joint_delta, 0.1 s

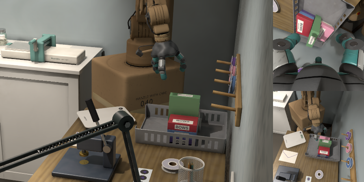R joints 28 15 125 12 86 -156, 484 -188 261, 16 14 -98, -62 79 2, 95, tips 0 -59 120, 50 29 120, -50 29 120. Torso joints 59. Camera 1808 -1233 821, -77 52 -36, 55 83 3

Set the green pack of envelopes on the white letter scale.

R462536528517489475493t500505500i497498500m503498500
